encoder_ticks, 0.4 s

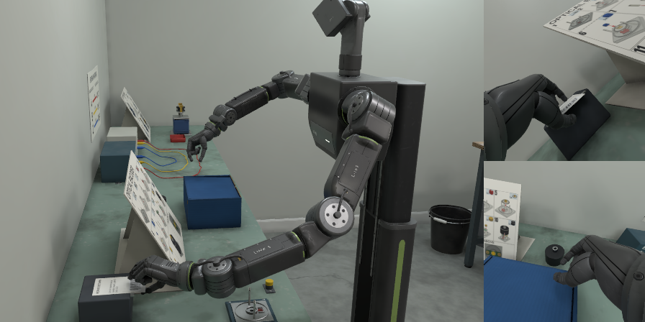R joints 119 90 -141 116 73 -24 56, 473 -335 184, 11 52 -85, 98 -21 0, 9, tips 13 23 105, 13 54 105, 6 37 62, -8 34 55, -18 33 49. L joints 29 31 -13 48 -47 35 75, 668 345 77, 67 -29 -68, -63 27 -73, 18, tips 12 -18 104, 13 -61 105, 5 -37 62, -8 -34 55, -18 -33 50. Torso joints 778. Base. Camera 632 1400 655, -18 -95 -26, -98 18 2
3406,3069,447,3364,2875,1780,2686,9,13,23,105,13,54,105,6,37,62,-8,34,55,-18,33,49,2374,2398,1899,2599,1513,2445,2904,18,12,-18,104,13,-61,105,5,-37,62,-8,-34,55,-18,-33,50,778,0,0,2048

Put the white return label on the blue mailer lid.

3406,3069,447,3363,2876,1780,2685,10,12,24,105,13,55,105,6,36,62,-8,34,54,-18,33,49,2378,2397,1898,2593,1512,2444,2903,10,12,-24,104,13,-56,105,5,-37,62,-8,-34,55,-19,-33,50,778,0,0,2048
